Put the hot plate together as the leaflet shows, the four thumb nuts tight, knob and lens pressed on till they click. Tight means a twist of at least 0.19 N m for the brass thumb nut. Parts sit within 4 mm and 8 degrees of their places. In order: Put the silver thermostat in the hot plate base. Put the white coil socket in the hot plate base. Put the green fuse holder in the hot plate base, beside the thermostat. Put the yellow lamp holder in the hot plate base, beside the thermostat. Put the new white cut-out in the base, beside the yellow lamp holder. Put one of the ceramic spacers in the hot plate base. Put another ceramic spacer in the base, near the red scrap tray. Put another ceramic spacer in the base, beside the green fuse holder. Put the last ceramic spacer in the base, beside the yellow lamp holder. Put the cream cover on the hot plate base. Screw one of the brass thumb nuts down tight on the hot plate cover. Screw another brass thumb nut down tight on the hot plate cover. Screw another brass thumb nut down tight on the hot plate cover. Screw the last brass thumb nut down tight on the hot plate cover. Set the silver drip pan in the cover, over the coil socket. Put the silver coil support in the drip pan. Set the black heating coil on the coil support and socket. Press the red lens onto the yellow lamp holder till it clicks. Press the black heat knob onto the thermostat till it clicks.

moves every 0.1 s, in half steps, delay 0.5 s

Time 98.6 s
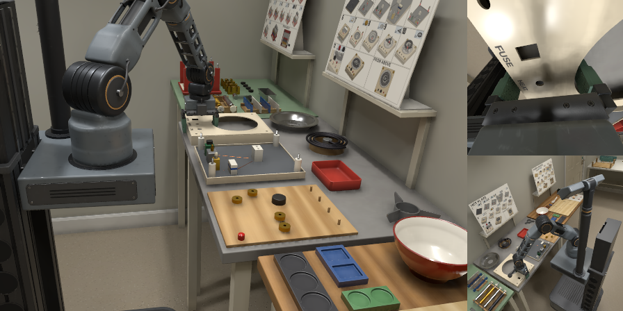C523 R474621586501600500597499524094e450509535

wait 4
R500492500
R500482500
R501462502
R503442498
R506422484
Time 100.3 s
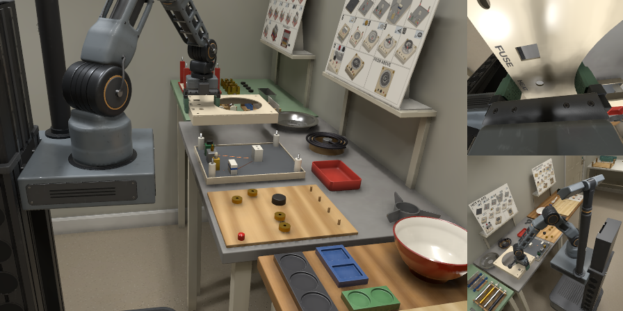C523 R477601577500600501597500524086e447497523

R526496394
R526498394
R526500394
R524512402
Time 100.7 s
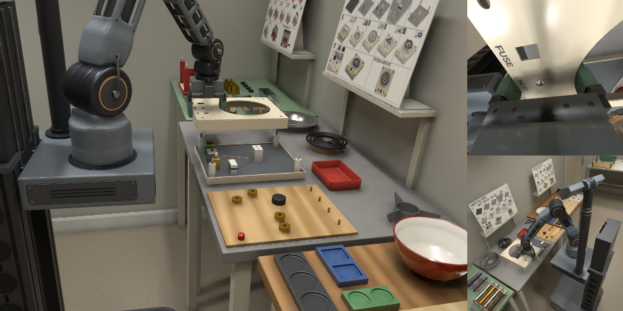C523 R482598555499600501597501524086e445490509

R520526417
R514538446
R506540474
R501534492
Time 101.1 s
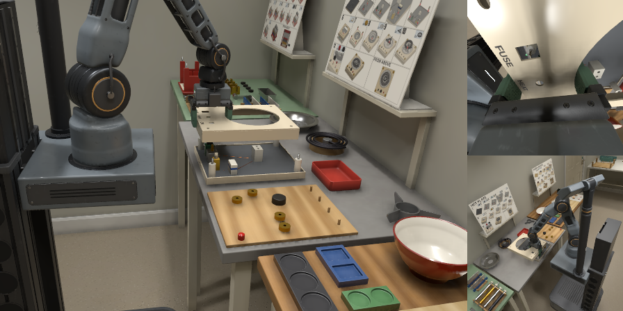C523 R487598533499600501597501524086e444486498

R502522499
R500508500
R501500502
R500498500
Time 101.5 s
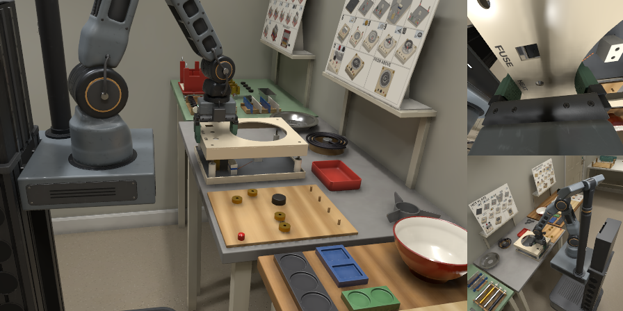C523 R490604519499600500597501524086e446486494

hold
R500498500502500496500
hold
hold
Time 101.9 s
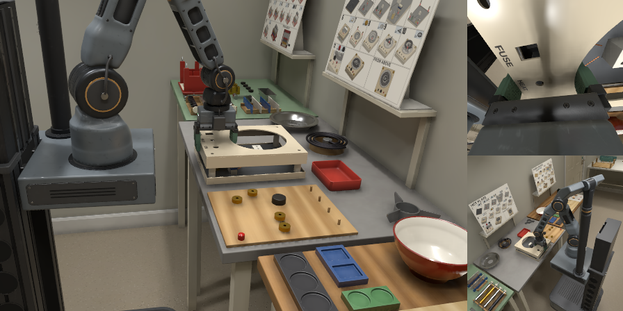C523 R490609518499600500597501524086e451488496

R502496499
R502498499499500496500
R503502500
R502508503
R502508503
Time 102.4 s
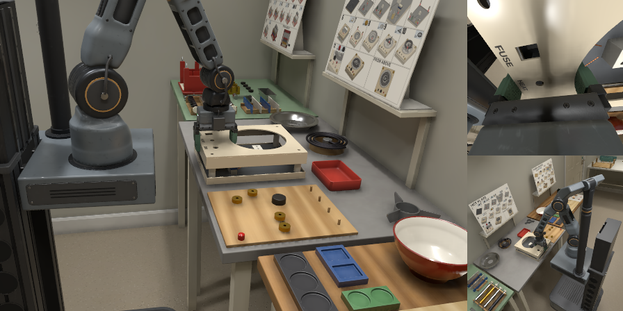C523 R490609518500600501597500524086e451488496

R501508502
R500506500
R500506500
R502504499
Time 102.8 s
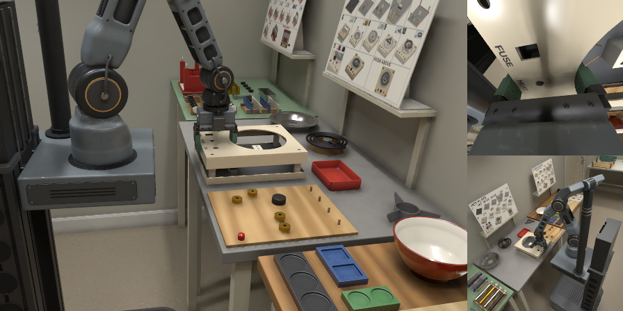C523 R490609518501600500597499524086e451488496

hold
hold
R500496500
hold
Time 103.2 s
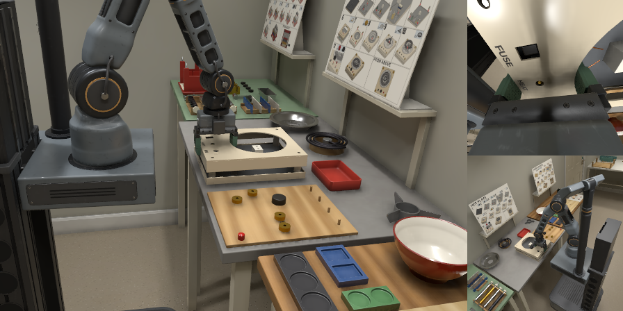C523 R490612519501600500597499524086e453489498

hold
R500502500
R500506500
R500508500
R500510500501500502514
R500508500
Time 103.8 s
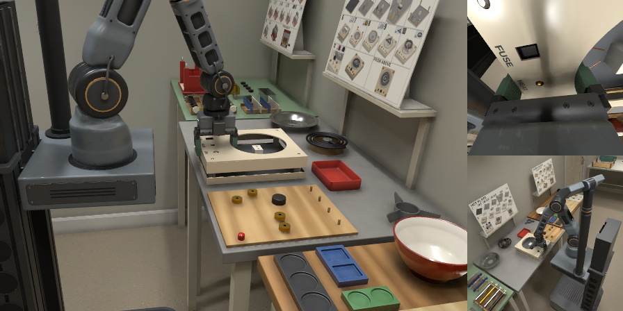C523 R490612519501600500597499524086e454490498

hold
R499498498499500498500
hold
R500500500
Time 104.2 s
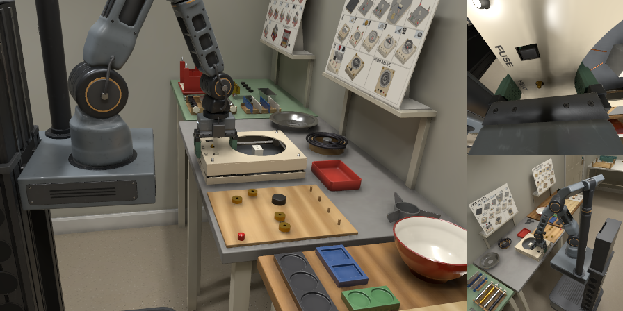C523 R490614519501600500597499524086e455490499

hold
hold
R500474500
R502448496
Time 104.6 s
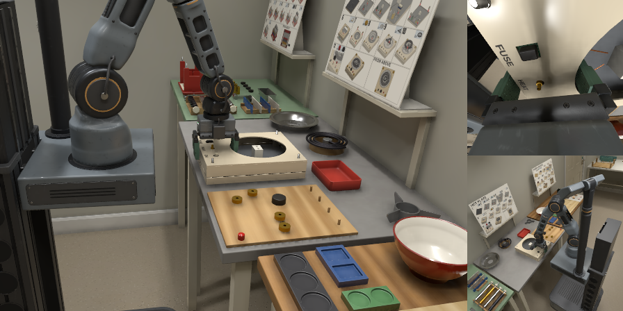C523 R490615519500600500597500524094e456491499

R513440474
R529448448500500500460
R545470422500500500460
R554490406500500500460
R558500398
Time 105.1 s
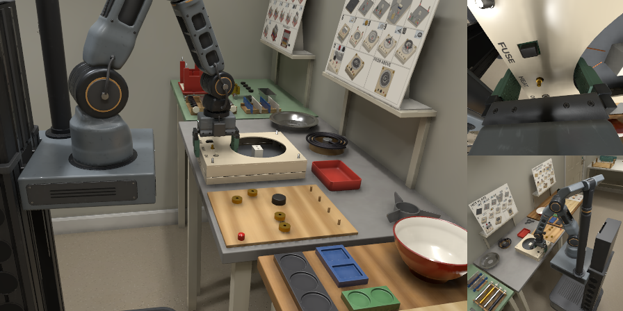C523 R491611519501600500597499524094e454490498

R559502395
R559502395497500500460
R559502395497500500463
R559502395
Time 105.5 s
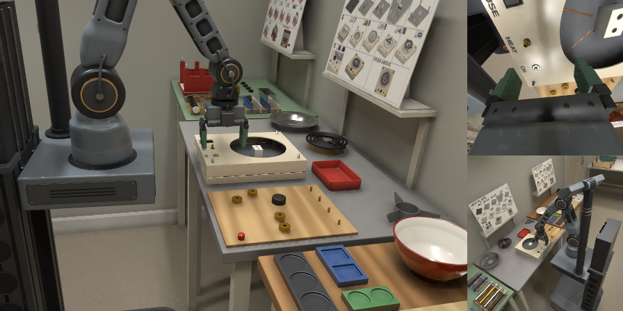C523 R497602506501600501597499524094e447486490

R557502397
R557502397
R558504398
R556512402
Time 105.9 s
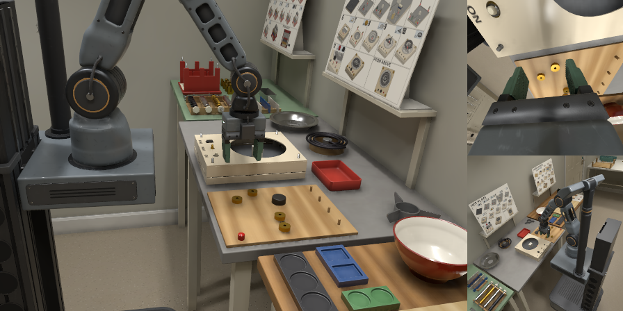C523 R509602485500600501597499524062e454488484

R550522411
R532536441
R515544470
R505538489
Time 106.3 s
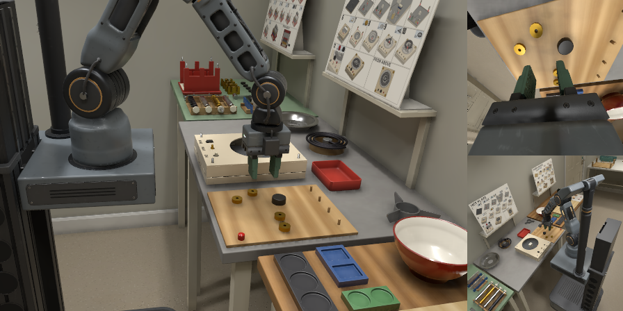C523 R521602464500600501597500524038e462492476

R503526498
R500514500
hold
hold
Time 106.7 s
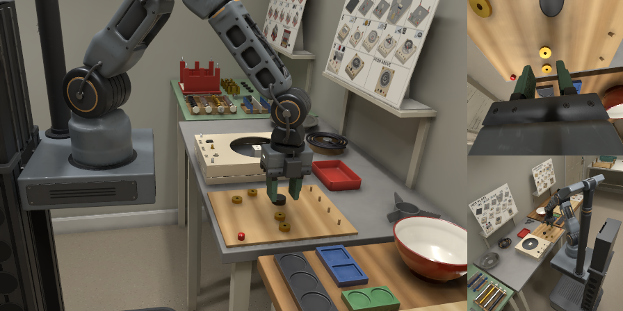C523 R530607449500600501597500524038e471499467

hold
hold
R499518508
R497536517501500502500
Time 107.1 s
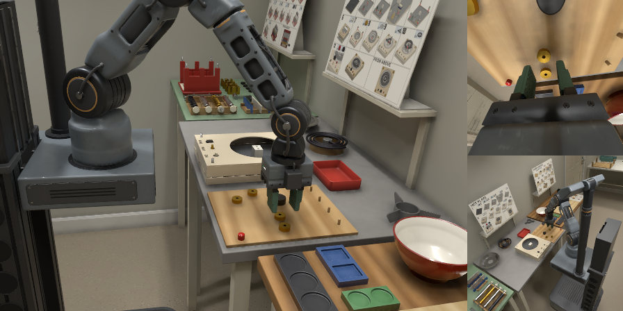C523 R530612448500600500597500524038e474502466

R497542517
R498536511
R497522507
hold
hold
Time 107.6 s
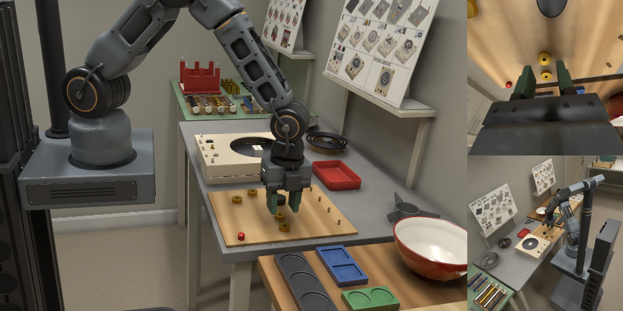C523 R530614449500600500597500524038e475503466

R499498498500500500461
hold
R500500500
hold
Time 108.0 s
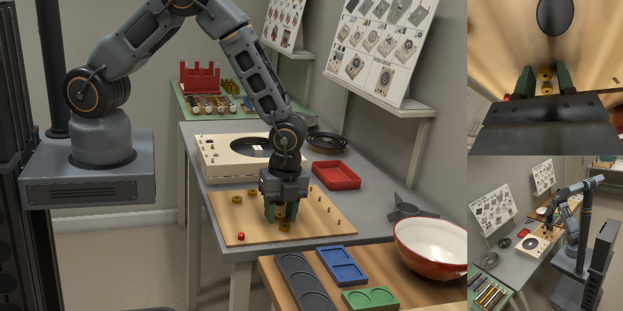C523 R530621451500600500597500524038e479506466

hold
hold
hold
hold
R500494500
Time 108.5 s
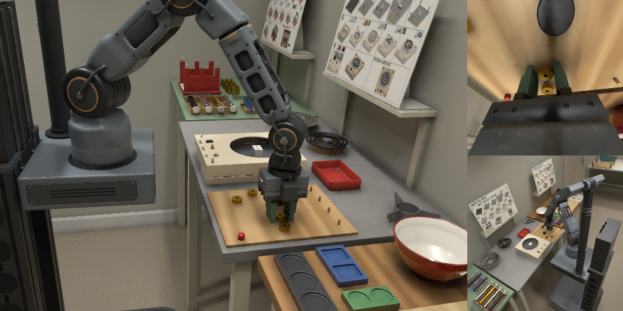C523 R530620451500600500597500524025e479506466

R500486500
R500468500
R500448503500498500500
R502428520500492500500
R504418544498482501500
R506430571498466501500
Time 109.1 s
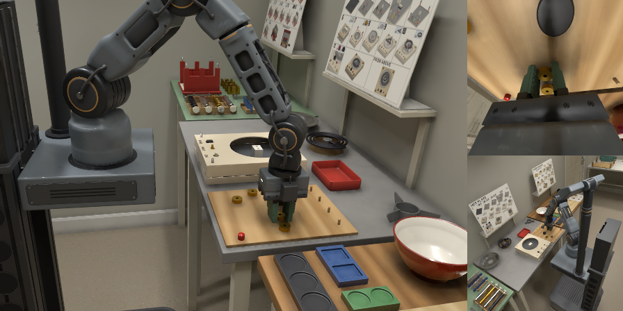C523 R530620451500600500597500524023e479506466

R507454593500454500500
R507476607503448500500
R506490613501446502500
R506498613500444500500
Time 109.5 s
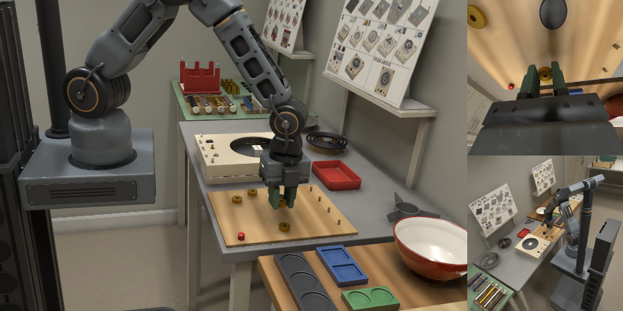C523 R530610453500600500597500526023e473500468

R508502612502444499500
R508502612503444500500
R506502613503446500500
R506500613502446499500
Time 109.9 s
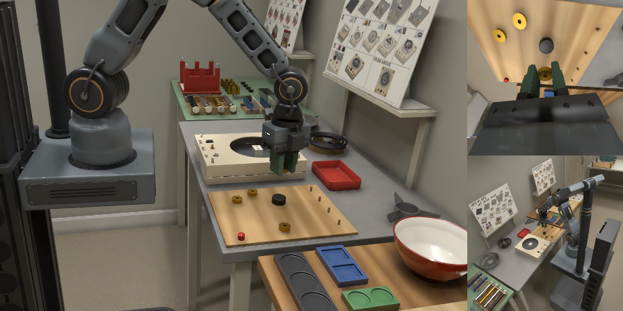C523 R531599471500600500584500554023e468495478

R505500611500444500500
R508502612500444500500
R508502612503446500500
R506502613503446500500
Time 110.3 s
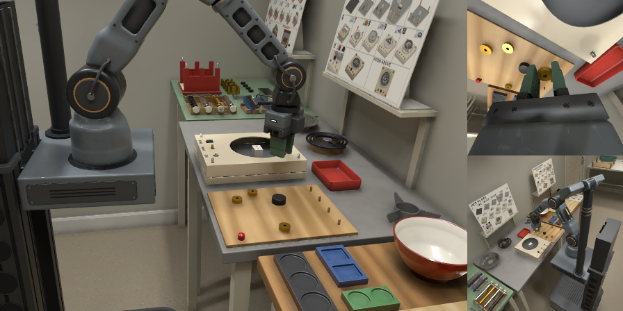C523 R532599494500600499556501583023e468496487

R506500610500446500500
R507502607500450500500
R506502599503458500500
R504506575503472500500
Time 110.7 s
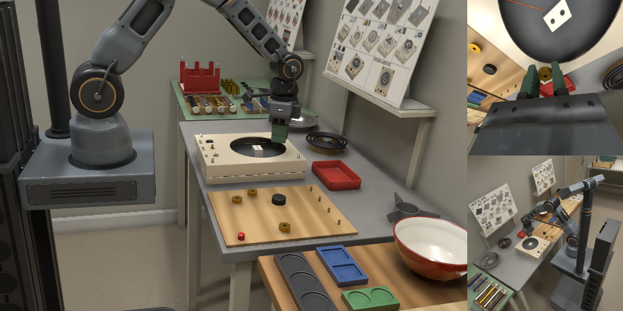C523 R534599518500600499519501598023e470499497

R504512551502486499500
R503516525500494500500
R500516507
R500512500
